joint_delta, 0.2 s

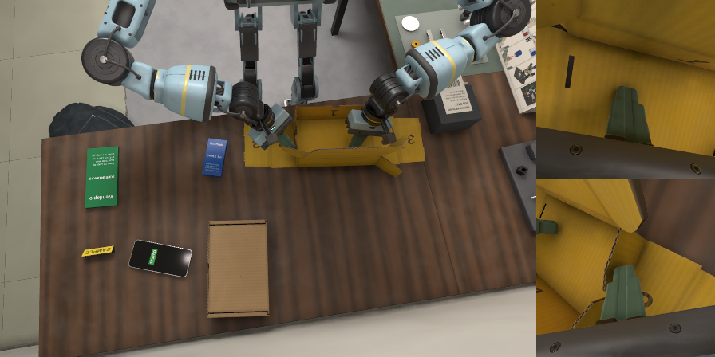R joints 93 35 -99 112 48 -41 56, 459 -14 54, 29 56 -78, 61 -73 -30, 0. L joints 82 51 -88 116 49 -59 71, 461 174 17, 32 -24 -92, -7 -97 23, 0. Torso joints 429. Base. Camera 810 -111 1008, -26 3 -96, 8 100 1

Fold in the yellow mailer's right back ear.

R440413550493360320688500 L493493494488502506497501 T499 B500500500
